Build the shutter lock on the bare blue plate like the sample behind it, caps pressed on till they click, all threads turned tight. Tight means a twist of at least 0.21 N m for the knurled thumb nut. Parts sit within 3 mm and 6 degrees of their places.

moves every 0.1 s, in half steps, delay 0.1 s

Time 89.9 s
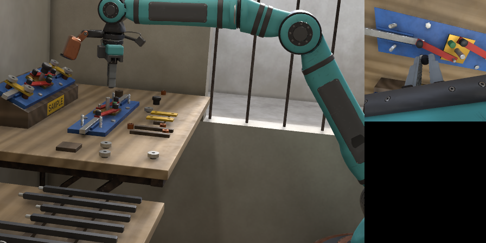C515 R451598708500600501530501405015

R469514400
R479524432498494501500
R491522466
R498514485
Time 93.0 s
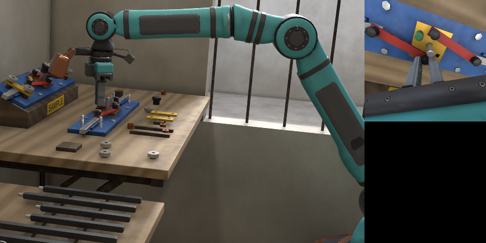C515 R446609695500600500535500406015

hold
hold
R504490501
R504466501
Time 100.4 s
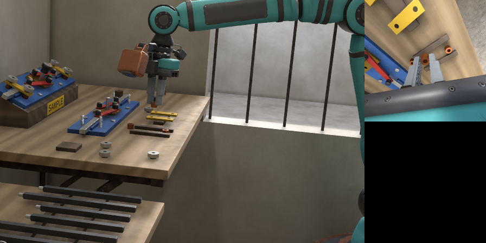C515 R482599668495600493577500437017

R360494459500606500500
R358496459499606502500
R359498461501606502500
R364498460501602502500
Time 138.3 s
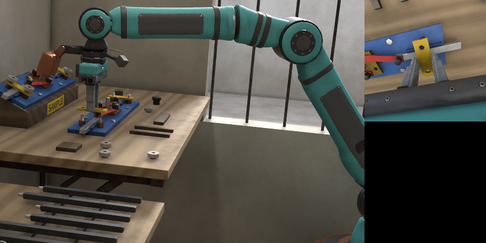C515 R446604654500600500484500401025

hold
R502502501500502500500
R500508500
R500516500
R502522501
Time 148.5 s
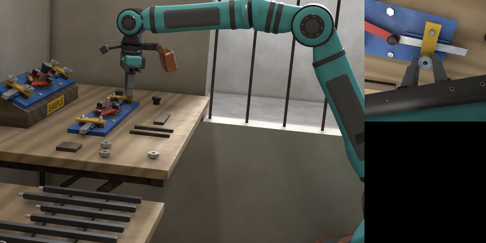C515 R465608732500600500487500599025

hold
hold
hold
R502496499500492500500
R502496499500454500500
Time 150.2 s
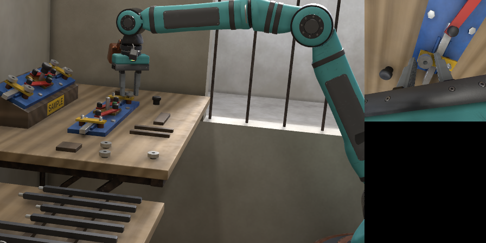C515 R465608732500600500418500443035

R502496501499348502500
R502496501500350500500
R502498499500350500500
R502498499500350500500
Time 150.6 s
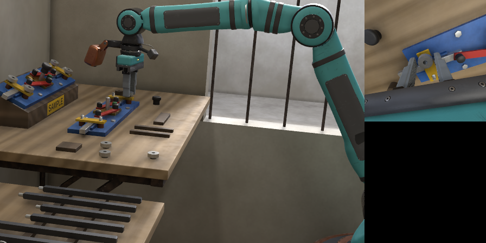C515 R465608732500600500488500401035

R502498499499348502500
R502496501499348502500
R502496501500348500500
R502498501500348500500
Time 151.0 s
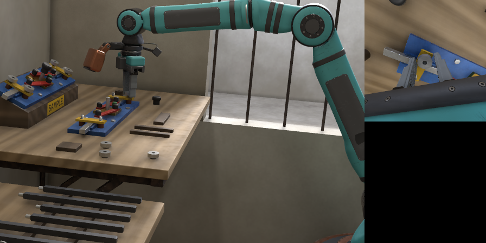C515 R465608732500600500566500425035

R500498500500350500500
R502498501500350500500
R502496501500350500500
R502496501501348498500
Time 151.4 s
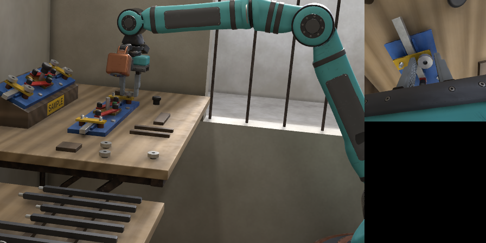C515 R465608732499600500600501498035

R502498499501356498500
R501498498501394498500
hold
R502496501500478500500
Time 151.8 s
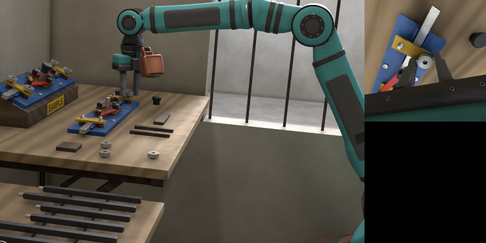C515 R465608732500600500576500565035

hold
hold
hold
R502498499500548500465
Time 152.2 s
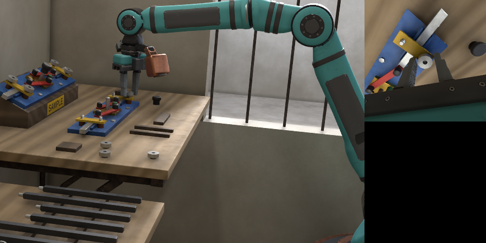C515 R465608732500600500572500569035

R502498499500594500500
R502498501500634500500
R502498501500648500500
R502498501500652500500
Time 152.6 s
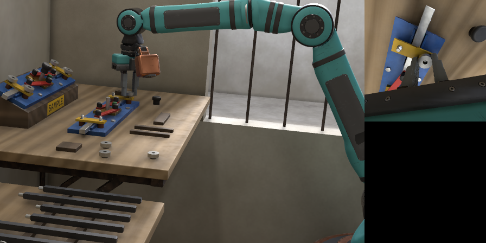C515 R465608732500600500596500528025

R502498501500652500500
R502498501500650500500
R502498501500650500500
R502498501500650500500
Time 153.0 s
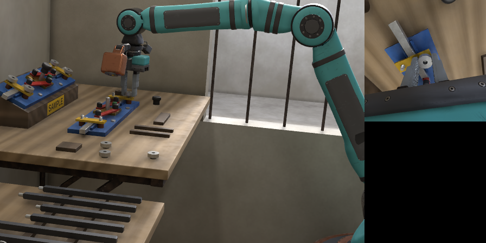C515 R465608732500600500585500447025

R502498501500652500500
R502498501500652500500
R502498499500652500500
R502498499500652500500
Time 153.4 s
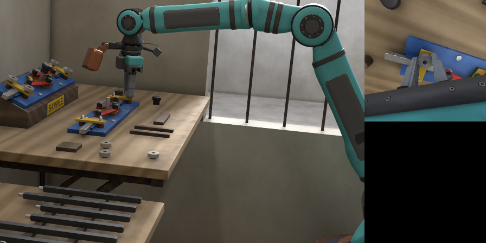C515 R465608732500600500518500402025

R502498499500652500500
R502496501500652500500
R502496501500650500500
R502496501500650500500
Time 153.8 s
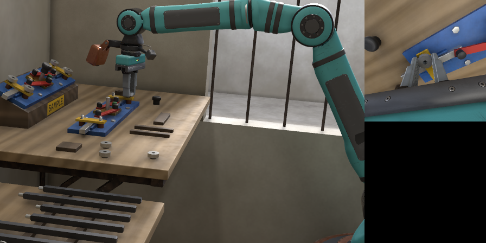C515 R465608732500600500438500421025

R502496501500650500500
R502496499500652500500
R502496499500652500500
R502496499500652500500
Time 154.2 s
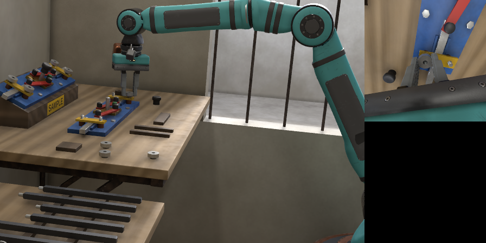C515 R465609732500600500400500493025

R502496499500652500500
R502496501500652500500
R502496501500650500500
R502496501500650500500
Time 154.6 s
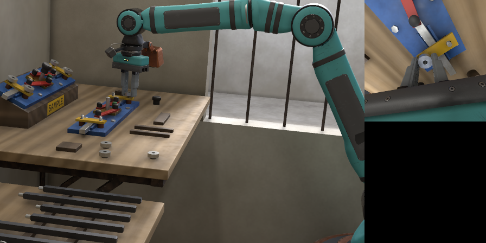C515 R465609732500600500428500570025

R502496501500644500500
R502496499499606502500
R502498499499560502510
hold
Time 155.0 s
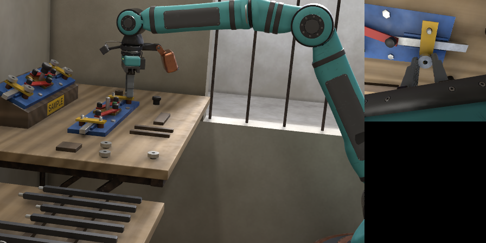C515 R465609732500600500493500600025

hold
hold
R502498501500492500500
R502498501500452500500
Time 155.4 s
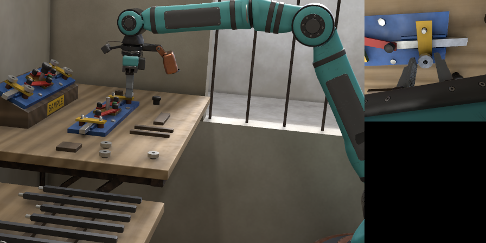C515 R465609732500600500498500600035

R502498501500408500500
R502498501500370500500
R502498501500354500500
R502496501500350500500
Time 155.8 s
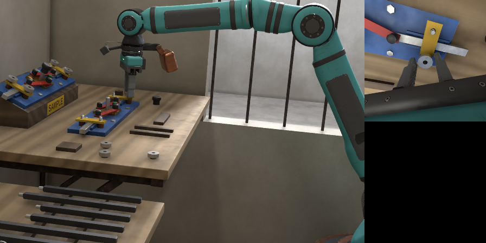C515 R465609732500600500451500587035

R501496498502348501500
R501496498502348501500
R501498498502348501500
R502498501500350500500
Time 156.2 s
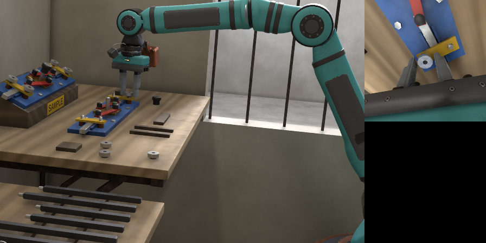C515 R465609732500600500403500522035

R502498501499350502500
R502498501499350502500
R502496501499348502500
R502496499500348500500
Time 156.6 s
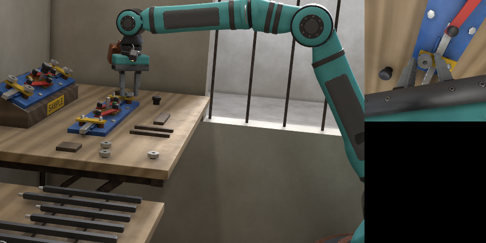C515 R465609732500600500418500443035

R502496501500348500500
R502498499499350502500
R502498501499350502500
R502498501499350502500
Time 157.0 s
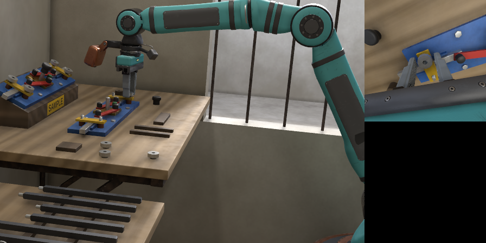C515 R465609732500600500488500401035

R502496501500348500500
R502496501500348500500
R502496499500348500500
R502498501500350500500
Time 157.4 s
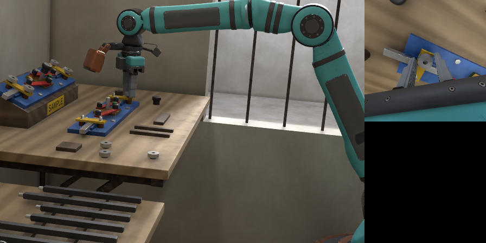C515 R465609732500600500566500425035

R502498501500350500500
R502498501500350500500
R502498501500348500500
R502496499500348500500
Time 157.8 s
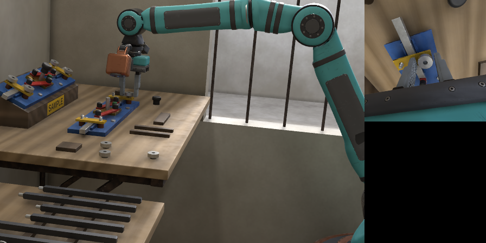C515 R465609732500600500600501498035

R502496499500356500500
R502496499501396498500
R502498501501440498500
hold
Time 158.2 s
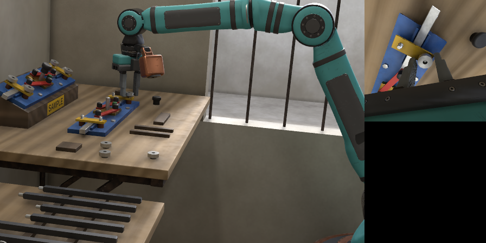C515 R465609732500600500576500565035

hold
hold
hold
R502496499500548500465
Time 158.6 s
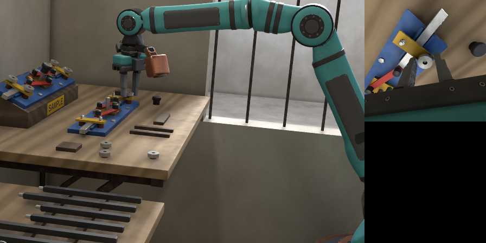C515 R465609732500600500572500569035

R502496499500594500500
R502496499500634500500
R502496501500648500500
R502496501500652500500
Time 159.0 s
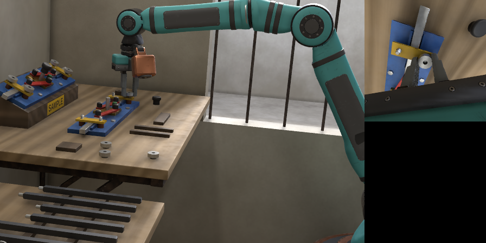C515 R465609732500600500598500518025

R502496501500652500500
R502496501500652500500
R502496501500650500500
R502496501500650500500
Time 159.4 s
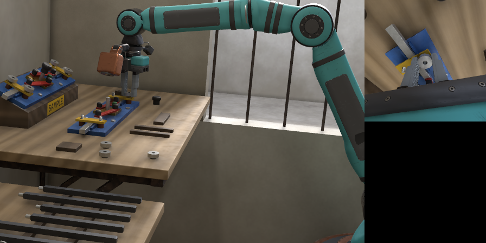C515 R465609732500600500579500439025

R502496501500652500500
R502496501500652500500
R502496499500652500500
R502496499500650500500
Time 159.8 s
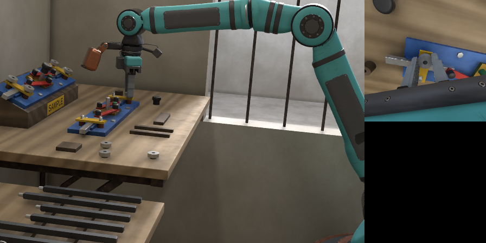C515 R465609732500600500507500400025

R502496499500650500500
R502496499500652500500
R502496501500652500500
R502496501500652500500
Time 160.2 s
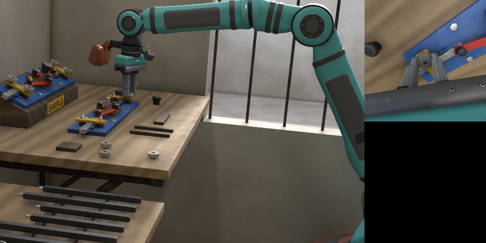C515 R465609732500600500431500428025

R502496501500652500500
R502496501500652500500
R502496499500652500500
R502496499498650499500
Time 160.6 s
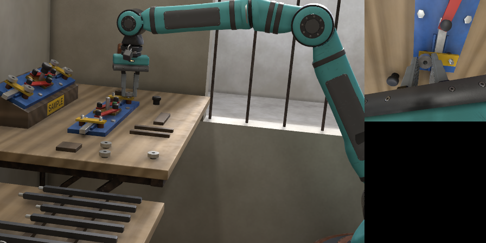C515 R465609732500600500400500504025

R502496499498650499500
R502496499498650499500
R502496501500652500500
R502496501500652500500
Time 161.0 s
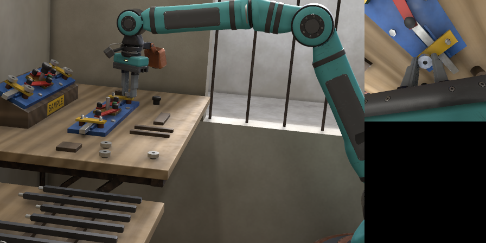C515 R465609732500600500435500576025

R502496501500644500500
R502496501500604500500
R502496499500560500510
hold
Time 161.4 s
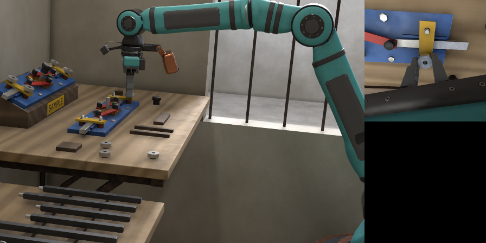C515 R465609732500600500495500600028

hold
R502498501
R502500501500490500500
R502498501500452500500
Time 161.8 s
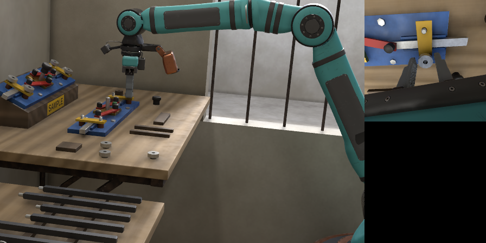C515 R465609732500600500497500600035

R502498501500408500500
R500498500500372500500
R500498500500354500500
R501498498500350500500
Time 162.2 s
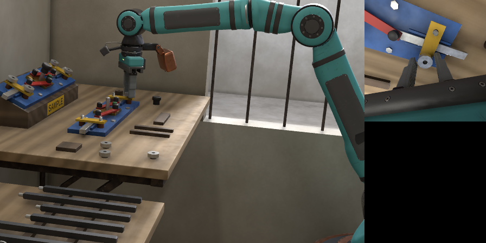C515 R465609732500600500443500582035

R502496499500348500500
R502496499499348502500
R502496501499348502500
R502498501499348502500
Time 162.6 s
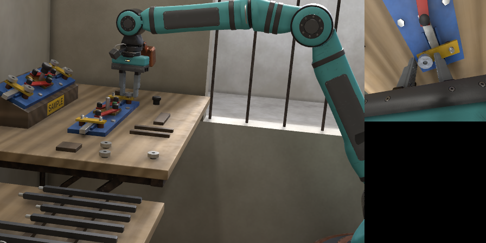C515 R465609732500600500401500512035

R502498501502350501500
R502498499502350501500
R502496499500350500500
R502496499499348502500
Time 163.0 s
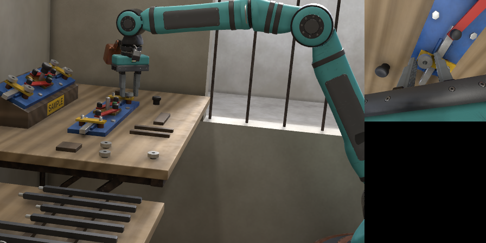C515 R465609732500600500424501435035

R502496501499348502500
R502498501499348502500
R502498501500350500500
R502498501500350500500
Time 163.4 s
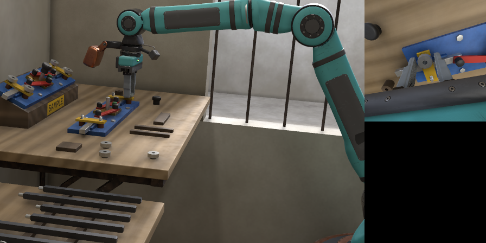C515 R465609732500600500498500400035

R502498501500350500500
R502496501500348500500
R502496501500348500500
R502496501500348500500
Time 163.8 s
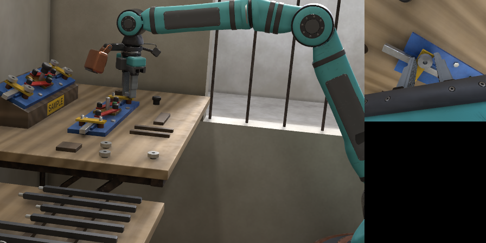C515 R465609732500600501573501432035

R502498501500348500500
R502498499500350500500
R502498499500350500500
R502498499501350498500
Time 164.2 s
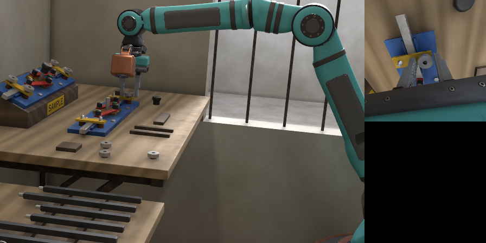C515 R465609732499600500600501508035

R502496501501356498500
R502498501501394498500
hold
R502498501500478500500
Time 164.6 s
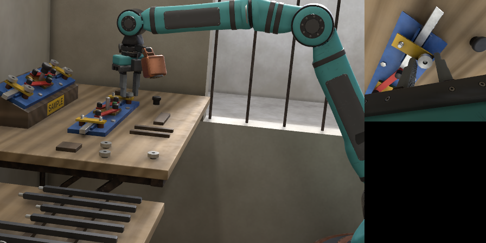C515 R465609732500600500574500567035

hold
hold
hold
R502496499500548500465
R502496499500594500500
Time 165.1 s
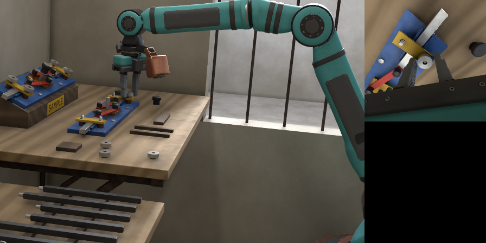C515 R465609732500600500572500569035

R502496499500634500500
R502496501500648500500
R502496501500650500500
R502496501500652500500
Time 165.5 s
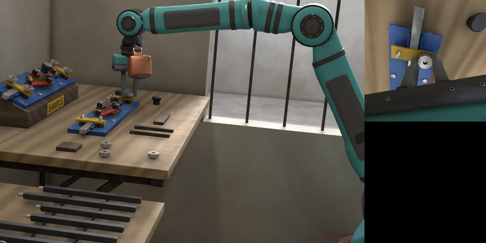C515 R465609732500600500600500507026

R502496501499652502500
R502496501499652502500
R502496499499650502500
R502496501500650500500
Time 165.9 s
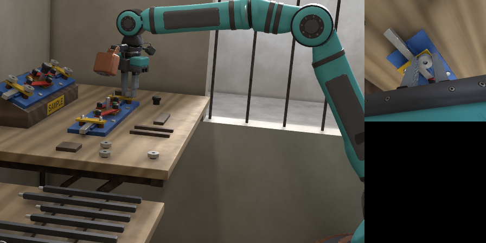C515 R465609732500600500572500431026

R502496499500650500500
R502496501500652500500
R502496501500652500500
R502496501500652500500
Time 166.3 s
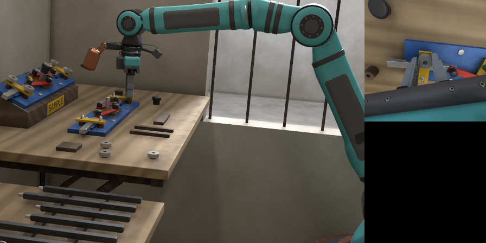C515 R465609732500600500497500400026

R502496501500652500500
R502496501502652501500
R502496501502652501500
R502496501500650500500
